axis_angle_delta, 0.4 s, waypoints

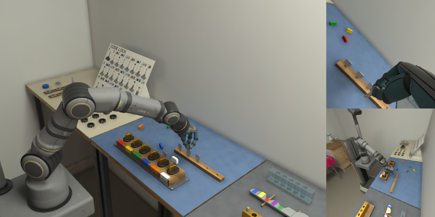R 557 -175 112, 2 0 -100, 100 -2 2, 0, tips 13 32 104, 18 42 105, 3 44 105. Base. Camera -201 -900 823, 58 67 -47, 76 -65 1

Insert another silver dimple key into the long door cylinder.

position: -6.6 9.0 1.6; rotation: 0.18 0.87 0.46 1.5; thumb: 0.1 0.9 -0.3; index: -0.1 -0.7 -0.3; middle: 0.0 -0.3 -0.1
base: 0.0 0.0 0.0
